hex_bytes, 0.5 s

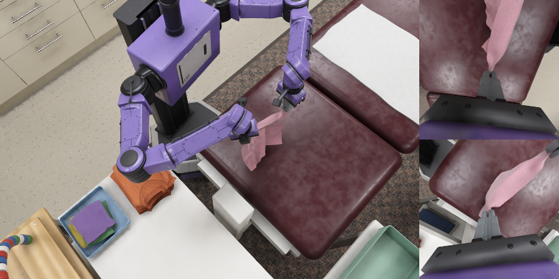R 98 1040 457, 22 96 15, 97 -23 7, 3. L 256 1046 582, 5 100 -6, -61 8 79, 3. Base. Camera 2024, -3 92 40, 100 4 0

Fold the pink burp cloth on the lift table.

90C82152775F74FAD0F0978394C4B389D7E7708F0F800800800
